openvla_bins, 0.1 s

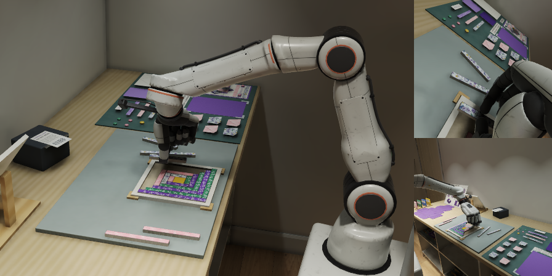R -113 57 1567, -7 90 44, 16 -43 89, 1, tips 24 50 155, 26 79 157, 9 64 90, -14 60 80, -31 59 73. Base. Camera 782, 6 -90 -43

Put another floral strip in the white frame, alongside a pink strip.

135 133 127 128 130 129 0 128 128 128 128 128 128 128 128 128 128 128 128 128 128 128 128 128 128
